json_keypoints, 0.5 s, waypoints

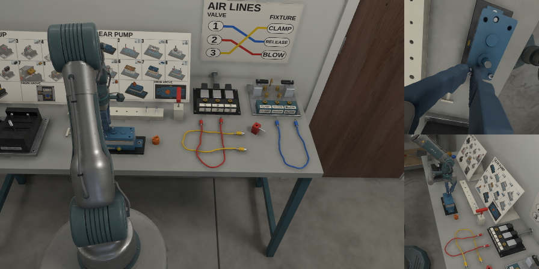R 482 238 942, -1 -1 -100, -96 -29 1, 8. Camera -329 -312 1928, 66 14 -73, 27 -96 6
{"arm": {"points": [483.0, 239.1, 1061.8, 495.2, 242.1, 941.6, 468.3, 234.0, 942.0]}}

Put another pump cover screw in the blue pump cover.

{"arm": {"points": [483.6, 238.0, 1061.2, 502.3, 243.7, 940.8, 461.0, 231.3, 941.6]}}
